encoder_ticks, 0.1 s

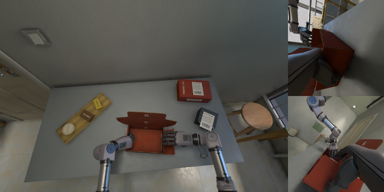R joints -10 19 98 88 -83 -90, 314 -158 99, 3 53 -85, 6 84 53, 91, tips 15 -5 124, 25 100 126, 5 101 125, -16 101 122, -39 98 105. L joints -18 -8 101 41 -62 -128, 357 106 25, 62 -7 -78, 12 99 1, 4, tips 14 -36 123, 21 -56 123, 5 -55 125, -11 -55 121, -30 -55 109. Torso joints 592. Base. Head 0 63. Camera 223 0 905, 45 0 -89, 0 -100 0
1930,2263,3168,3049,1100,1026,91,15,-5,124,25,100,126,5,101,125,-16,101,122,-39,98,105,1843,1955,3202,2513,1345,596,4,14,-36,123,21,-56,123,5,-55,125,-11,-55,121,-30,-55,109,592,0,0,2048,2047,2766

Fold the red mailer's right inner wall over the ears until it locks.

1947,2290,3078,3106,1101,950,89,15,-4,125,26,99,126,5,101,125,-16,101,122,-39,98,105,1839,1957,3185,2531,1370,564,0,19,-64,111,20,-48,119,5,-47,121,-12,-52,120,-30,-54,109,591,0,0,2048,2048,2766
